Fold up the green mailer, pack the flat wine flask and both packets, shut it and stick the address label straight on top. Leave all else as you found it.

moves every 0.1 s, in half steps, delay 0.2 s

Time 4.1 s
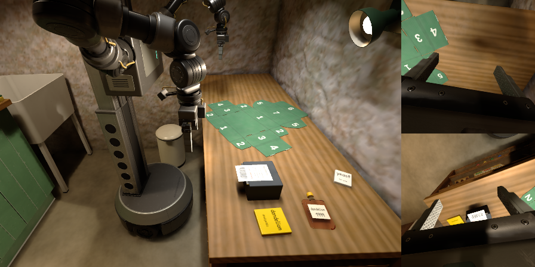C534 R487598381500600500511500599110e436504358 L525586585500600500511500599110e480491621

hold
B500500498
B500500492
B500500482
B500500472
R497500497 L501498496 B500500464
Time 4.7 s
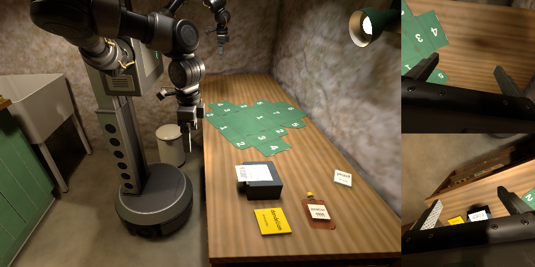C534 R486598380500600500513500599110e435504358 L526586584500600500512500599110e480491621

B500500456
B500500448
B500500442
L500500500 B500500435
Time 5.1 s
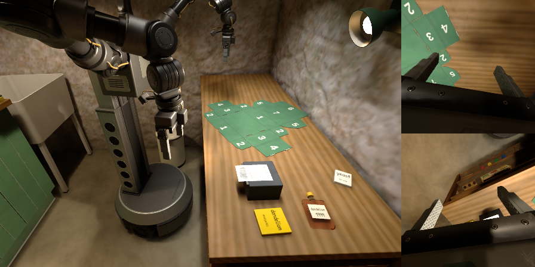C534 R472598372500600500523500597110e420504355 L534586569500600500523500597110e491491613

B500500429
R498500499 L499500498 B500500423
B500500420
B500500416
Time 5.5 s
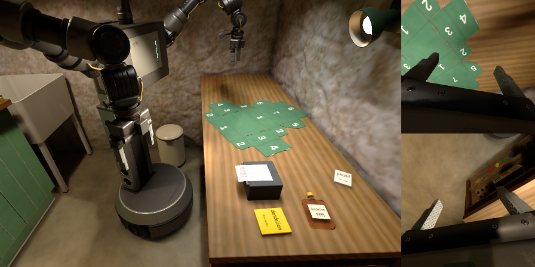C534 R445598361500600500541500591110e393504354 L544586544500600500541500591110e509491595

B500500415
R498500501 B500500413
L500500500 B500500412
B500500413
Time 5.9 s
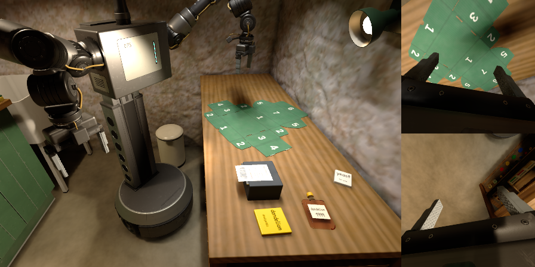C534 R410598355500600500562500579110e358504361 L549586509500600500561500579110e528491567

B500500415
B500500417
B500500420
B500500425
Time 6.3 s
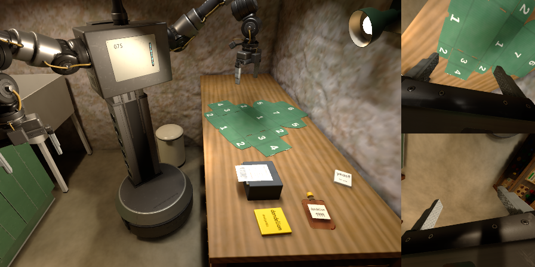C534 R373598358500600500579500561110e324504377 L545586472500600500579500561110e539491534

B500500429
R502500499 B500500436
L501500502 B500500442
B500500450
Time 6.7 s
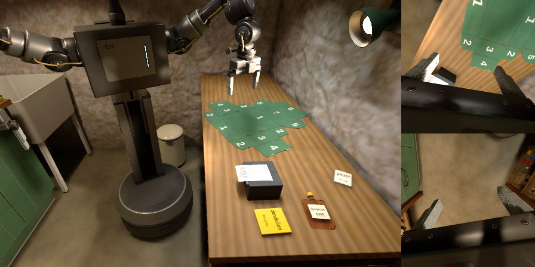C534 R342598368500600500590500543110e298504397 L535586443500600500590500543110e542491504

B500500458
R502498501 B500500466
L502500501 B500500475
L503500503 B500500484
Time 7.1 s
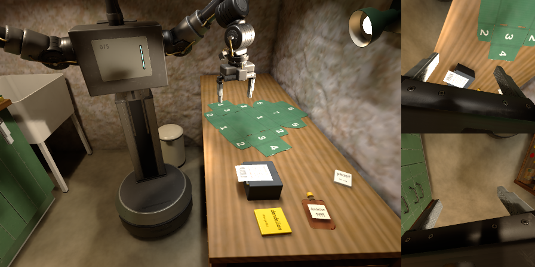C534 R324598377500600500595500530110e283504413 L526586426500600500595500531110e541491484

R504500499 B501500493
B507500498
B519500500
R501500496 B534500501
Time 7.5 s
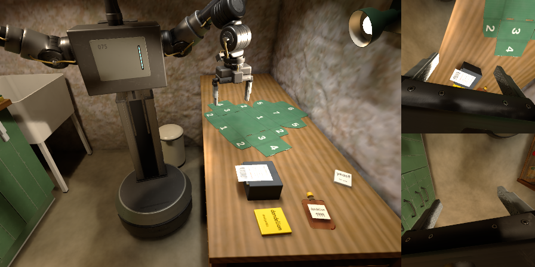C534 R320598380500600500596500526110e279504420 L523586421500600500596500527110e540491477

B548500501
B558500501
B563500501
B562500501
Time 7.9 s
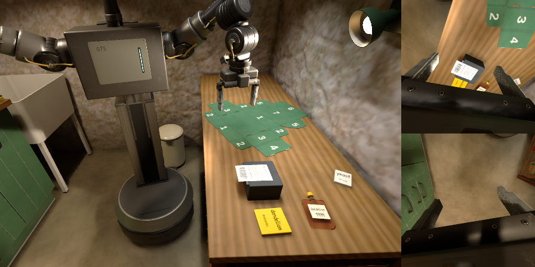C534 R324598366500600500596500527110e282504408 L527585407500600500596500527110e543491465

B558500500
B550500500
B539500500
B524500500
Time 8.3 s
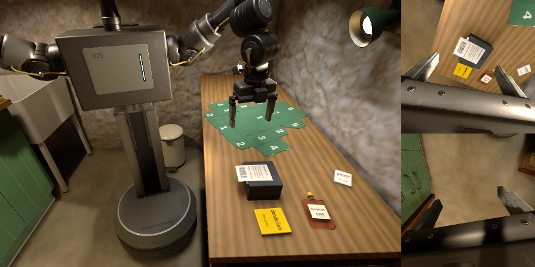C534 R331598341500600500596500527110e289504383 L534586383500600500596500527110e550491441

B510500501
B501500504
B498500510
B499500517
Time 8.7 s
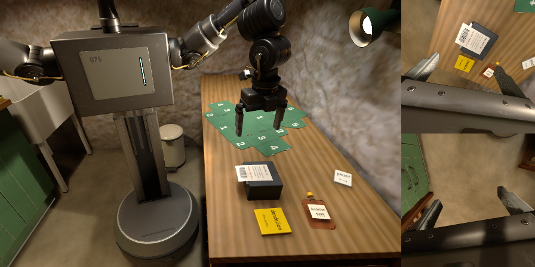C534 R333598332500600500596500527110e292504372 L536586374500600501596500527110e553491430

B500500525
R505502494 L503504497 B501500531
B500500537
L502498506 B500500542
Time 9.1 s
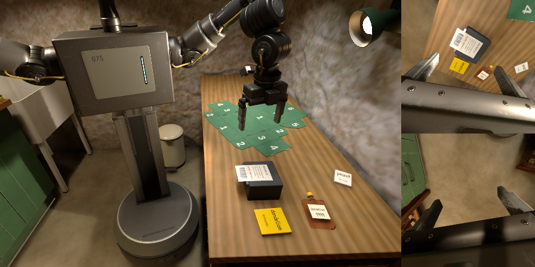C534 R340598329500600500595500532110e296504367 L540586381500600500595500532110e554491436

B500500549
R500500500 B500500555
B500500561
R504500499 B500500565
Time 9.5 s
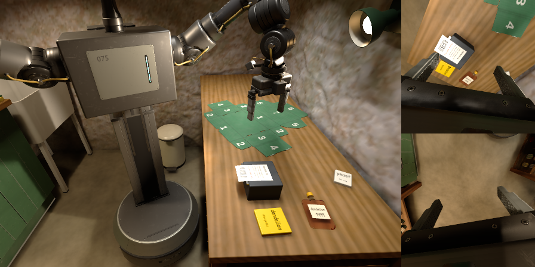C534 R357598321500600500590500544110e307504354 L549585398500600500590500544110e555491453

R502498501 L501500502 B500500569
B500500573
B500500577
B500500581
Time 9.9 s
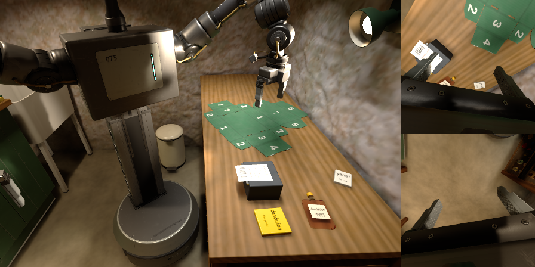C534 R384598312500600500580500560110e329504336 L558586424500600500580500560110e554491479

B500500584
L501500502 B500500587
B500500588
B500500589
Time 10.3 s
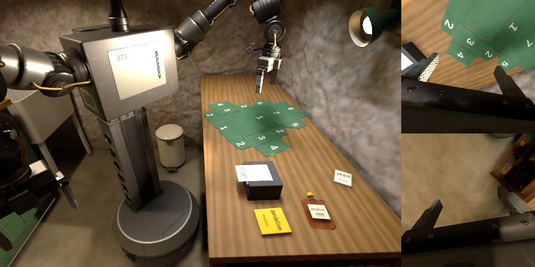C534 R419598308500600500564500577110e358504319 L562586458500600500564500577110e546491509

B500500591
R500500500 B500500590
B500500590
B500500590
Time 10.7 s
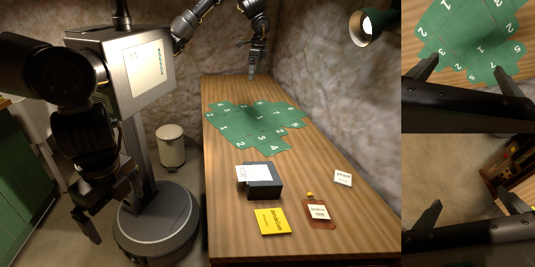C534 R457598314500600500543500590110e396504309 L557586495500600500543500591110e529491541

B500500589
B500500586
B500500585
B500500583
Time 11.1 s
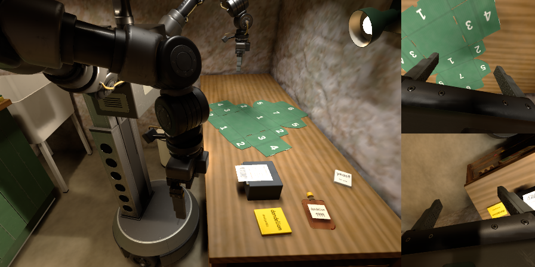C534 R492598329500600500519500598110e434504309 L543586530500600500518500598110e504491567

B500500580
B500500576
B500500572
B500500567
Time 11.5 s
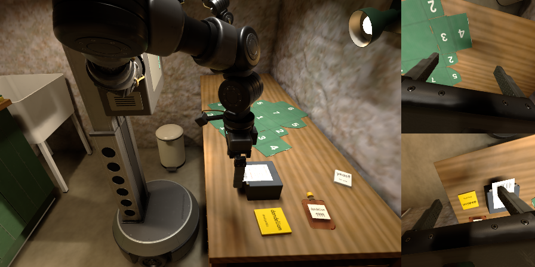C534 R520598350500600500495500600110e468504317 L523586557500600500495500600110e476491584

B500500563
B500500557
B500500552
R498500499 L501500498 B500500546
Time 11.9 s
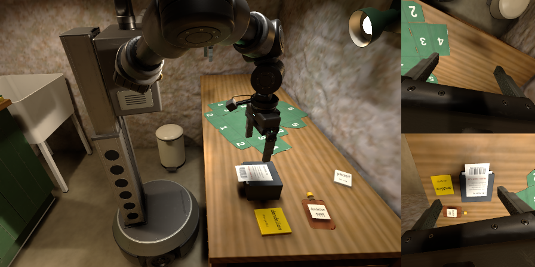C534 R538598372500600500477500597110e495503330 L502586576500600500476500597110e450491594

B500500540
B500500534
B500500527
R499500498 L502498499 B500500520
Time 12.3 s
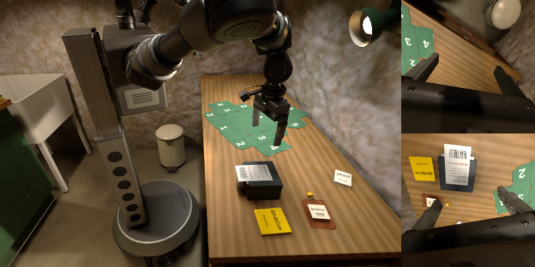C534 R548598388500600500464500593110e511504342 L487586586500600500464500593110e432491597

B500500514
R499500496 B500500508
hold
hold
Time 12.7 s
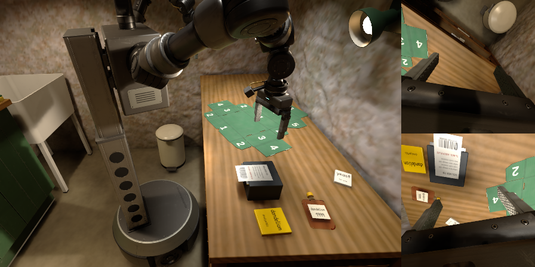C534 R551598395500600500459500591110e519504348 L480586589500600500459500591110e423491598

hold
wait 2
L499500502
L497498505499502498500
L497496509498504494500
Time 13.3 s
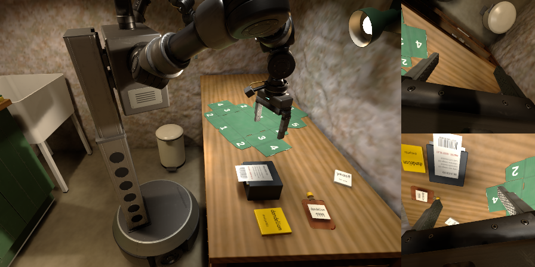C534 R551598395500600500459500591110e519504348 L480586590500600500459500591110e422491598

L494494514496506493500
L489494520495506491500
L487494525495508489500e454510514
L485492527494512487500e446512515
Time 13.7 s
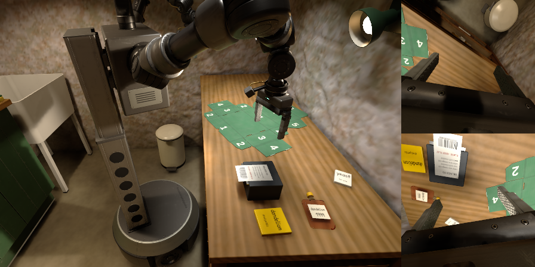C534 R551598395500600500459500591110e519504348 L479585591503600499461502592110e419492599

L484492530493514483500e438518517
L484494530492516481500
L483498532493518477500
L482502531492522475500e420548525
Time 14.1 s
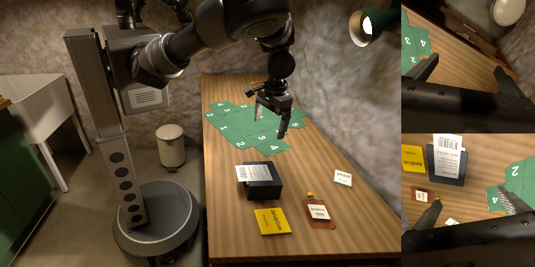C534 R551598395500600500459500591110e519504348 L477584596511599494469510594110e408494602

L484506528493524471500e417556523
L488508522493526469500e421564522
L493514519493530464500e421578522
L500518513495532462500e427592522
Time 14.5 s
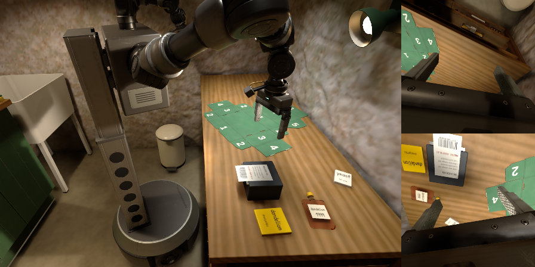C534 R551598395500600500459500591110e519504348 L473584602527595486485519597110e393503607

L507524504497534457500e435604520
L517526493499536454500e449614518
L530528482501540449500e461626516
L544526472504542444500e475634514
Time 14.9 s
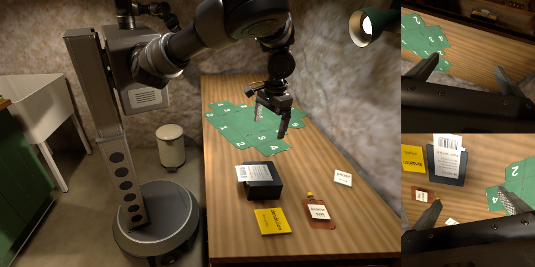C534 R551598395500600500459500591110e519504348 L473587605546585474512523597110e378521611

L557526460508542443500e497634509
L568526448508542443500e518642505
L578530434508542443500e543642504
L589530422504542446500e567632500
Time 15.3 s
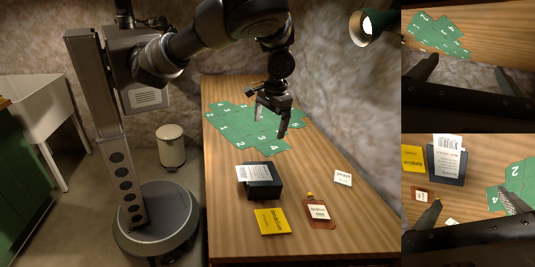C534 R551598395500600500459500591110e519504348 L481592600565565460545510589110e373546614

L593538409503540455500e589616498
L594542396501540464500e609600494
L590544384503540474500e622580490
L585544376504542480500e634558486
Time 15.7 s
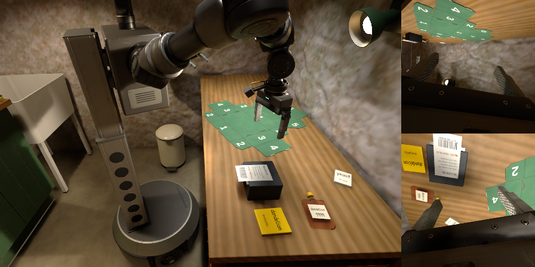C534 R551598395500600500459500591110e519504348 L497599585570542442568487572110e386573614

L580542367509544483500e641538482
L574538360514548485500e648518478
L563530359519550486500e652498472
L553526360523552487500e653476468
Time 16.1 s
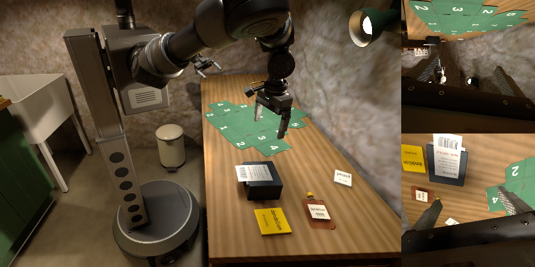C534 R551598395500600500459500591110e519504348 L515608561556534424583473549110e412586612

L542524372527552485500e645458462
L532524386533552484500e640440457
L525524404537550484500e629430450
L520524423539548484500e617422445
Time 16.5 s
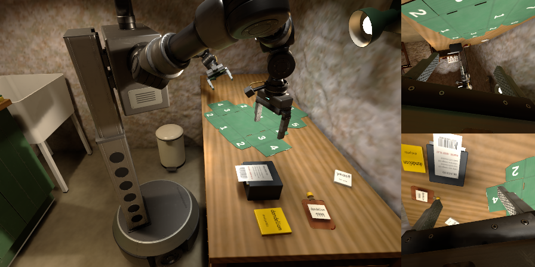C534 R551598395500600500459500591110e519504348 L526613533531541414590459513110e442583605

L518524442541546485500e609412439
L516520464545544484500e600402438
L518516484548542485500e588402431
L520512502548538485500e571400432
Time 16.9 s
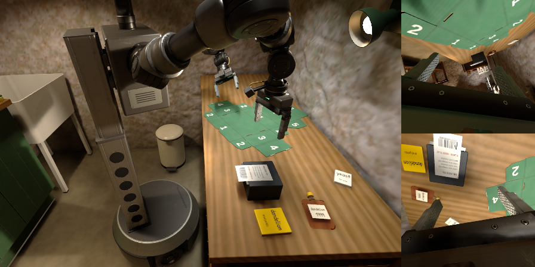C534 R551598395500600500459500591110e519504348 L531618517508561421583452471110e466568595

L523506520548534485500e559402434
L524500537548532487500e548404433
L524494549547528490500e537412436
L522492558545522490500e527424439
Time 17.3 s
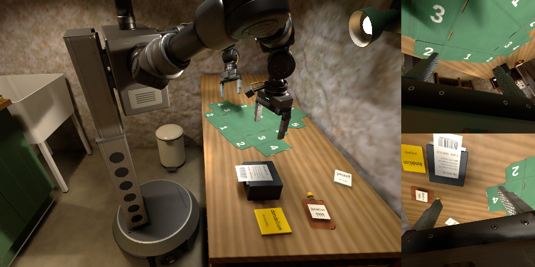C534 R551598395500600500459500591110e519504348 L535621517496583444565459436110e481548581

L520486565541518491500e518430449
L517484568540514494500e513440452
L515480569536510495500e509450460
L511480564532508496500e506458465
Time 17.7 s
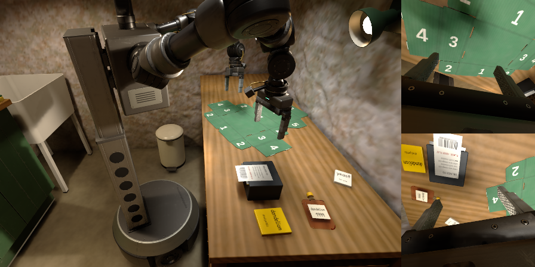C534 R551598395500600500459500591110e519504348 L539619527495596472551478416110e487532570

L509480558529506498500e503462470
L506482546522504497500
L505482538518502499500
L504488528512502498500
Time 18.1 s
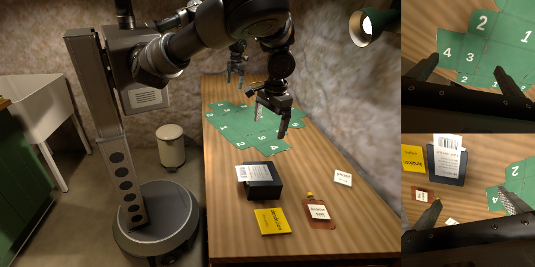C534 R551598395500600500459500591110e519504348 L542615540497600495545497411110e488523562

L503492516508502500500
hold
hold
hold
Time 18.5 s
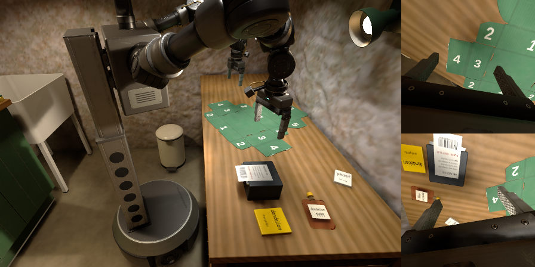C534 R551598395500600500459500591110e519504348 L543613546498600504543505410110e488520560

hold
R499498498
R501498496502498499500
R501498491504498499500
R502498487506496500500
R503496482508496500500e480508477
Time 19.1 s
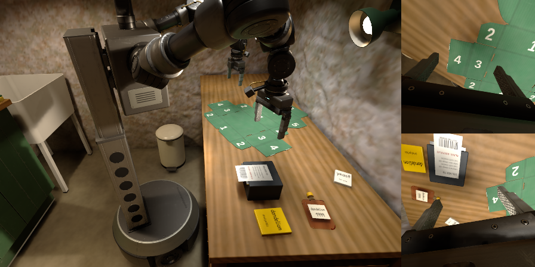C534 R552598394500600501459499591110e518504348 L543613546498600505543505410110e488520560

R504496480508494500500
R504496480510492499500
R502500479514490498500e471526461
R504502478516488497500e468530457
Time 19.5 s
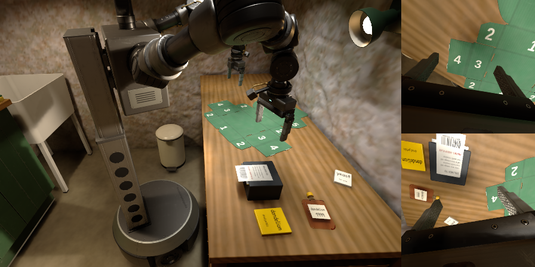C534 R552597391500600506456495590110e515506343 L543613546498600505543505410110e488520560

R504506478518488497500e468536456
R504510480520486496500e469546455
R504516484522484495500e469552455
R505524488523482493500e473562460
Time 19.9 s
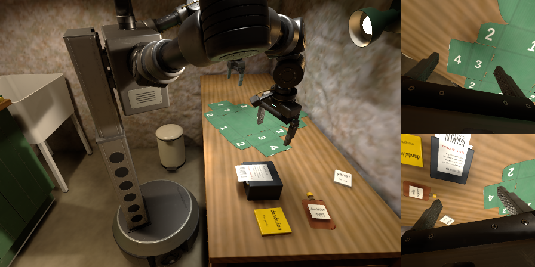C534 R553598387501599516449486585110e509512335 L543613546498600505543505410110e488520560

R505530496525480492500e476570461
R506536506527478492500
R507540517528476489500
R509544529530472489500e497592484
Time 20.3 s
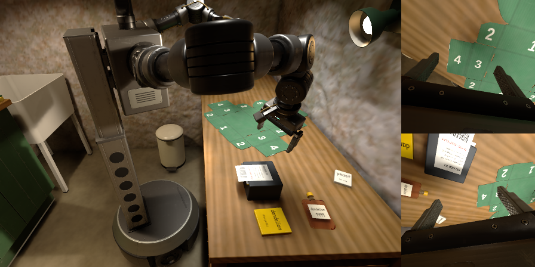C534 R554602385502595532439476575110e503524326 L543613546498600505543505410110e488520560

R512544545529468487500e508594491
R512546559531464484500e519596500
R516544573530462480500e524592511
R516540587529458479500e535588525
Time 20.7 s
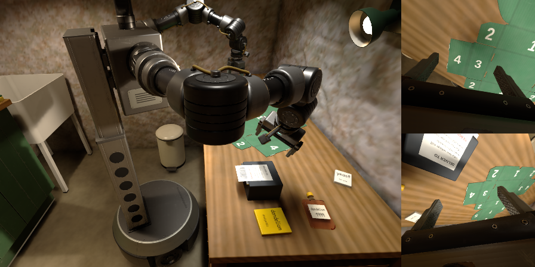C534 R556610390501586551424467556110e502542322 L543613546498600505543505410110e488520560

R519532603528456475500e549580537
R517528616529452472500e559572549
R515520625526450469500e564564560 L499500502
R513510630525446465500e572550570
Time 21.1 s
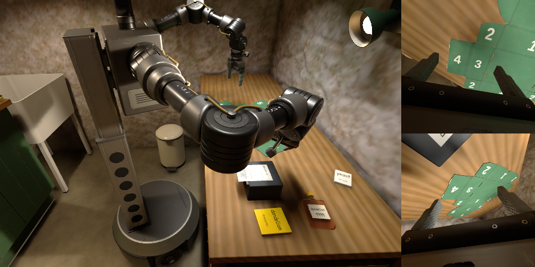C534 R559619407495574567407471525110e509560327 L543612546498600505543505410110e488520560

R511502631522446462500e576534577
R509494631519444461500e578514585 L500500500
R506488628516444457500e578498589
R503484625514442456500e578484597
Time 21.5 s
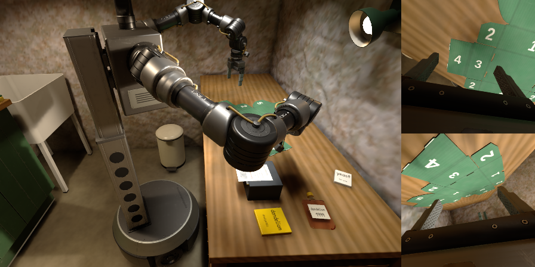C534 R562621432484563576401493485110e523570340 L543613546498600505543505410110e488520560

R500484615511440453500e572470599
R498490601504440453500e567458603
R497498585498440453500e559448603
R498508563492440452500e549436600
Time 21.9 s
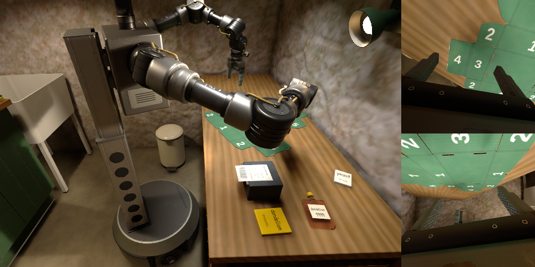C534 R562619457472562573418524449110e539568359 L543613546498600505543505410110e488520560

R504518539486444456500e541430592
R509522516483446457500e530428583
R518524497479450460500e521430575
R526518482476454463500e515430569
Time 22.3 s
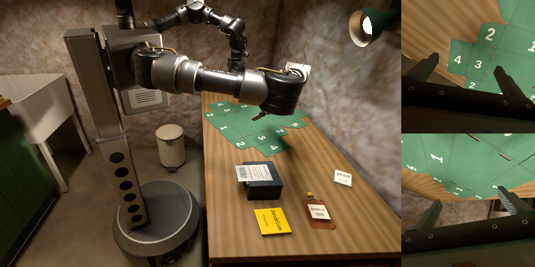C534 R562620470467575558456542421110e549556379 L543613546498600505543505410110e488520560

R535512472475456466500e509432564
R543500468475458466500e503432564
R545494463474462470500e498436555
R548484460477468472500e494436548
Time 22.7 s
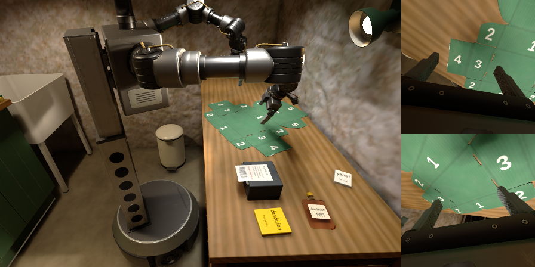C534 R567624468473590535496535407110e552542394 L543612546498600505543505410110e488520560

R550480459477470474500e491440545
R550474459478474475500e490446541
R545470463479476479500e489452539
R540470467482480482500e489460526
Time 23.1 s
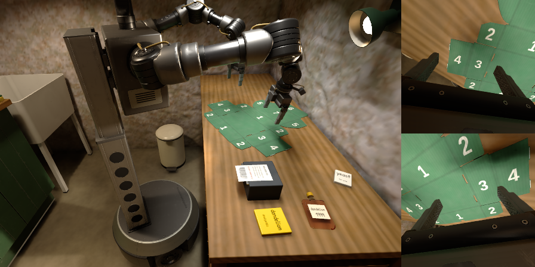C534 R577622461486598515524518405110e551530403 L543613546498600505543505410110e488520560

R535472470485484486500e490466522
R530476474486488490500e491474517
R523478480489492491500e493478517
R515484487492494494500e493484512
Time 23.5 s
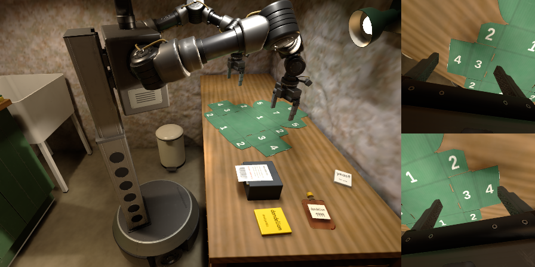C534 R585616454497600501539502408110e549521409 L543613546498600505543505410110e488520560

R509490495
hold
R500500500499500498500
hold
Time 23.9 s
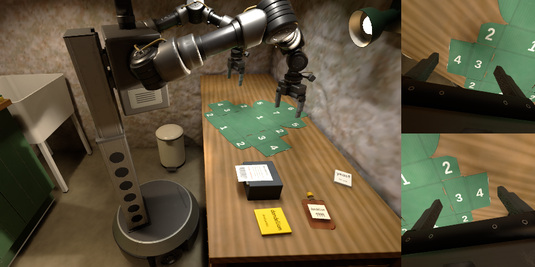C534 R589612451502600495543495410110e548518412 L543613546498600505543505410110e488520560

hold
hold
hold
R512526505500500500462e511532507 L512526507500500500462
R524552511500500500460e517562516 L524552511500500500460
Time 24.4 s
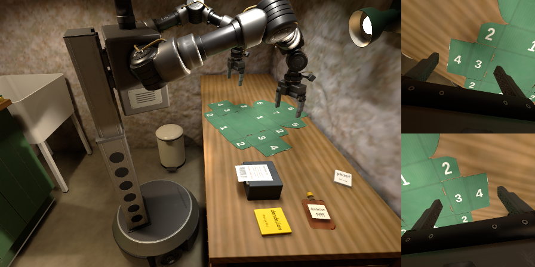C534 R589613451503600495543494410110e548518412 L543613546498600505543505410110e488520560

R531572513501500502460e520584525 L529570514500500500460
R532572515501500502460e515578527 L531570513500500500460e521574487
R525568513500500500460e509568529 L525566513500500500460
R520562511499500498460e505562530 L520564511500500500460
